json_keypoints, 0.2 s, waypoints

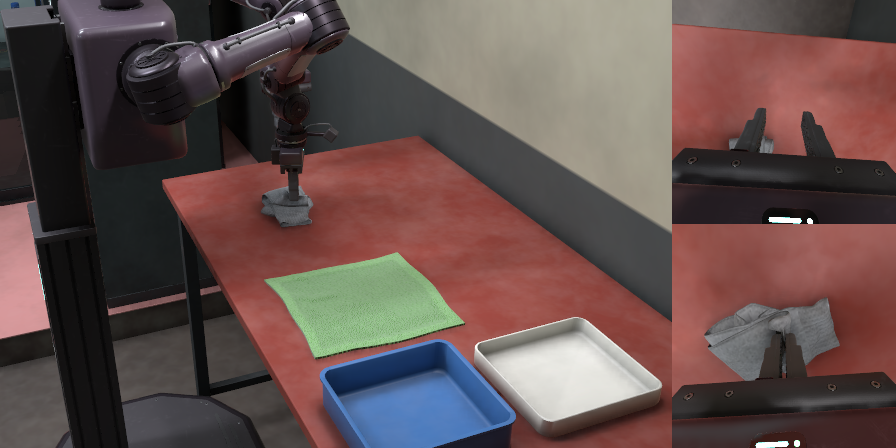R 388 54 846, 0 0 -100, -38 -92 0, 4. L 451 268 937, 0 -1 -100, 100 0 0, 41. Base. Camera -182 -1650 1693, 32 83 -46, 93 -37 -2
{"right": {"points": [387.9, 55.0, 966.4, 392.5, 65.6, 846.3, 383.2, 43.3, 846.5]}, "left": {"points": [450.9, 269.2, 1056.6, 481.5, 268.4, 936.7, 420.9, 268.6, 936.6]}, "base": [0.0, 0.0, 0.000]}

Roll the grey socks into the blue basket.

{"right": {"points": [375.0, 38.8, 958.4, 379.8, 54.4, 838.3, 369.8, 21.8, 838.5]}, "left": {"points": [451.2, 269.1, 1056.5, 481.7, 268.2, 936.6, 421.2, 269.0, 936.4]}, "base": [0.6, -0.4, 0.000]}
